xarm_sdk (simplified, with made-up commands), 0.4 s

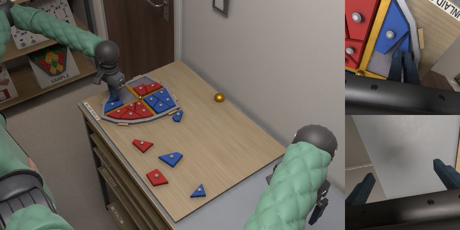R 622 -581 272, 0 0 -100, 0 100 0, 110. L 574 261 50, 0 0 -100, -22 97 0, 6. Base. Camera 82 -834 1084, 42 58 -70, 81 -59 -1
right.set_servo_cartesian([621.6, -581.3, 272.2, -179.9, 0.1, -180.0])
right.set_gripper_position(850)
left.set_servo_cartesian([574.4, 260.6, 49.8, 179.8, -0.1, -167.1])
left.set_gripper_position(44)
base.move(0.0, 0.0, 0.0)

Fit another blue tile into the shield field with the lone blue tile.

right.set_servo_cartesian([621.8, -581.6, 271.9, -179.9, 0.1, -180.0])
left.set_servo_cartesian([574.1, 260.3, 47.8, 179.8, -0.2, -167.1])
left.set_gripper_position(152)
base.move(0.0, -0.1, 0.0)
